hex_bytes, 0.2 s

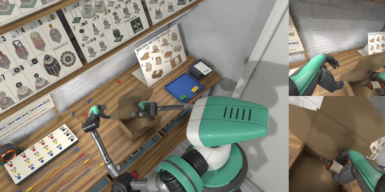R 7 1312 874, -2 100 1, -35 -1 94, 30, tips 15 30 124, 24 75 125, 7 75 125, -10 42 56, -22 42 51. L -198 1175 790, 50 76 40, 62 0 -78, 46, tips 15 -16 124, 24 -77 126, 7 -77 125, -10 -40 67, -21 -40 59. Base. Camera 1410, 1 79 61, 100 -1 0

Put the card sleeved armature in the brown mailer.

8077F79DE800800800D6180080080080080080080080080080080080080080080080080080080080080083F800800800800800800800800800800800800800800800800800800
